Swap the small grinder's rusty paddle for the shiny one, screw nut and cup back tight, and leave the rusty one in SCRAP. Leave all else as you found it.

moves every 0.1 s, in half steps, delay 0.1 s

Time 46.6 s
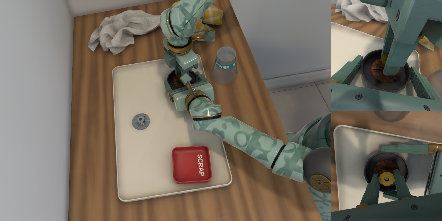C558 R499682395499600501561501421028e554611440 L499685397472537589595500530093e571651305

R502500500500396498500
R502498500500394500500e500504502
R502498500500392500500
R502498500500392500500
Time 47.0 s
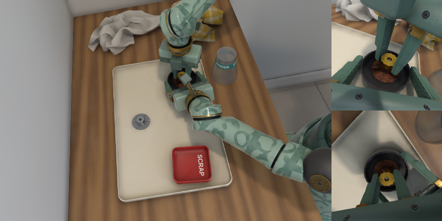C558 R499682395499600500599501488028e554613440 L499685397472537588595500530093e571652305

R502498500500392500500
R502498500500390500500
R502498500500394500500
R502498500500394500500
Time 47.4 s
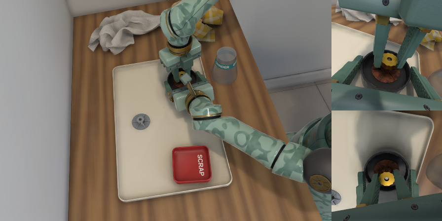C558 R499682395499600501577500564028e555615440 L499685397472538588595500530093e571652305

R502498500500392500500
R502498500500390500500e500502500
R502498500500392500500
R502498500500394500500
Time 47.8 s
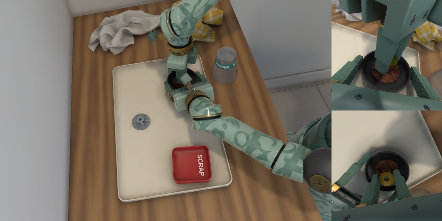C558 R499681395499600501507499600028e555616439 L499685397472537588595500530093e571652305

R502498500500392498500
R502498500500392498500
R500498500498390500500
R502498500498400500500
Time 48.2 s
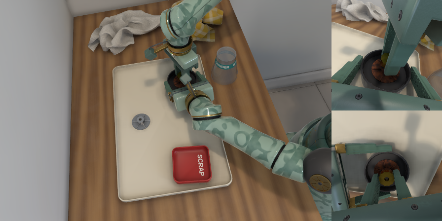C558 R499681395499600500431499573028e556618439 L499685397472537588595500530093e571652305

R502494502500438500500
R502490500
R500490500500496500500
R500496500
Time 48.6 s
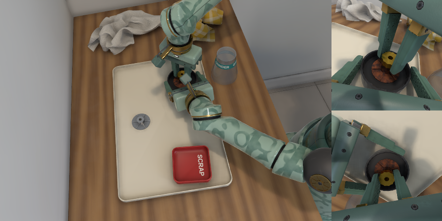C558 R499680395499600500414499551028e556618440 L499685397472537588595500530093e571652305

hold
hold
hold
R502488500
R502476500
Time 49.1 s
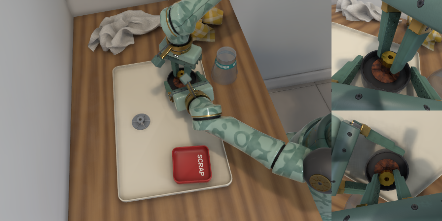C558 R499680395499600500414499551028e556618440 L499685397472537589595500530093e571652305

R508460507
R517448513e499470533 L500498500500500500510
R532442528
R545444542 L502498500
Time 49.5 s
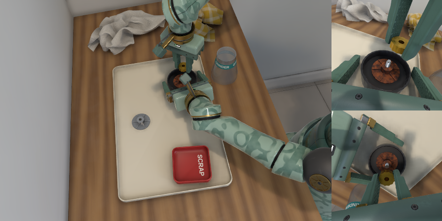C558 R502669398498600500414498551028e557612447 L499685397472537589595500530103e571651306

R553444548 L502490500
R553448546 L502478500
R543460538 L502466500498500500500
R530474524 L502460500496500499500
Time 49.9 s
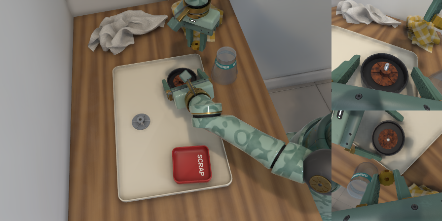C558 R513659408498600500414499551028e562607462 L499681397472538588595500530103e570651303

R515486511 L500472500487500495500
L498488502478500492500
L498502502472500492500
L500508502472500492460e472476512
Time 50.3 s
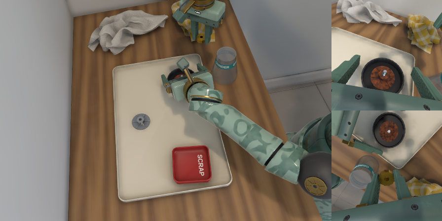C558 R514657409499600500414499551028e563606463 L499678398474552582595500530103e565647302

L500506500476500493460e479480515
L500504500483500495460
L502502500491500498471
hold
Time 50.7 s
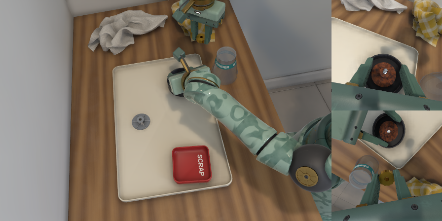C558 R514657409499600500414499551028e563606463 L499679398476563574595500530036e562644304

hold
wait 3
L500502500
L500508500
L502514500
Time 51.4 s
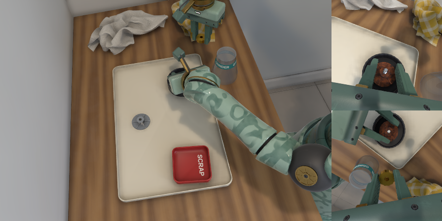C558 R514657409499600500414499551028e563606463 L499680398476563574595500530036e562644305

L502518500
L502514500
L502510498
hold
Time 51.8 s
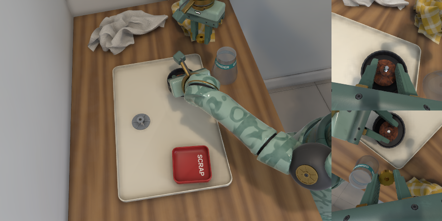C558 R514657409499600500414499551028e563606463 L499683398476563574595500530036e563645305

hold
L500498500500500500464
hold
hold
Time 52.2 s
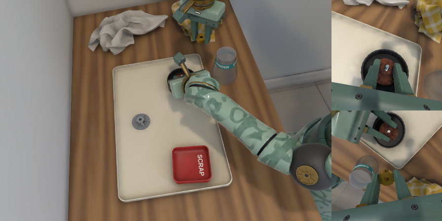C558 R514657409499600500414499551028e563606463 L499684397476563574595500530021e563645305

hold
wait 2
L502490500
L502480500
L500466500
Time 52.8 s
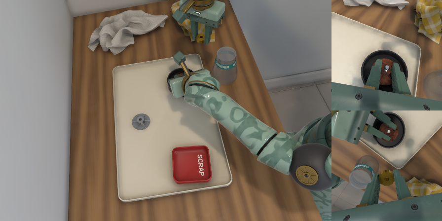C558 R514657409499600500414499551028e563606463 L499682397476563574595500530021e562644304

L502456500
L503458487
L502464469500496500500
L502478440500490500500
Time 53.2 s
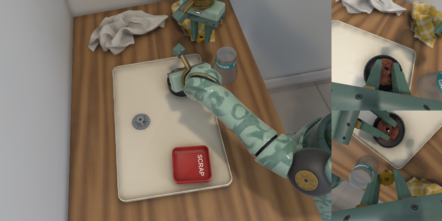C558 R514657409499600500414499551028e563606463 L499673394475563574595500532021e561643300

L504492413500486500500
L506500399502486500500e536520417
L506500392502486500500e540518418
L506502391500484500500
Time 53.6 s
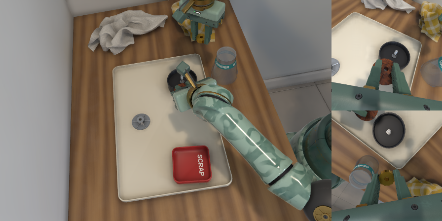C558 R514658409499600500414499551028e563606463 L500672373467563571591500542021e567647282

L504502393500484500500
L504502393500484500500
L505504395500484500500
L506508401500484500500
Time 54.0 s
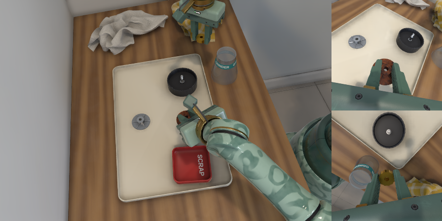C558 R514657409499600500414499551028e563606463 L501673350459563566585500553021e577646265

L506512411500484500500
L502516422500484500500
L503520434500486500500
L502518451500488500500
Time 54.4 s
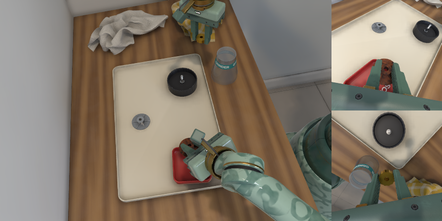C558 R514657409499600500414499551028e563606463 L502677332452563561578500562021e586645255

L501512465500492500500
L500506482
hold
hold
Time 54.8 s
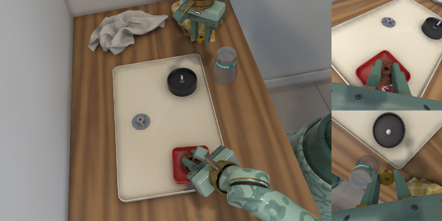C558 R514657409499600500414499551028e563606463 L502678328450563559576500565021e589645253

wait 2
L502510502
L502524502
L502536502
L502538502
